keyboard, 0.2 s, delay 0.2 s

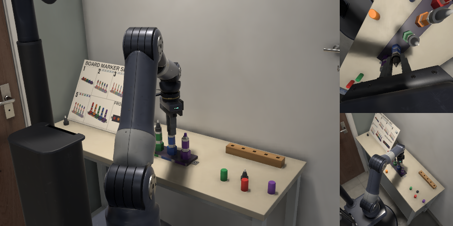R -13 584 1313, 0 100 -1, -36 1 93, 24. Base. Camera 693, -1 37 93, 100 3 0

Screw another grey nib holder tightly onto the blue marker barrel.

> f1 e24 x24
